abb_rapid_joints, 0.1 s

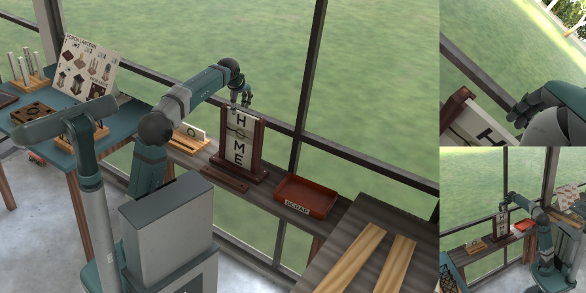R joints 77 9 78 56 1, 199 -536 312, 1 1 -100, 21 -98 -1, 50, tips 15 14 124, 21 79 126, 4 80 125. Torso joints 413. Base. Camera -746 424 1118, 59 -54 -59, -66 -75 3
MoveAbsJ [77.1,8.7,78.5,56.1,1.4], vmax, fine, tool0;
g_MoveTo 50.2;
Set_thumb [15.0,14.2,124.2];
Set_index [21.3,79.2,125.6];
Set_middle [4.5,79.6,125.1];
Set_torso [413.3];
Set_base [0.0,0.0,0.0];

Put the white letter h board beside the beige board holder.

MoveAbsJ [77.1,12.8,73.8,56.4,1.4], vmax, fine, tool0;
g_MoveTo 50.0;
Set_thumb [14.7,14.0,124.2];
Set_middle [4.5,80.1,125.1];
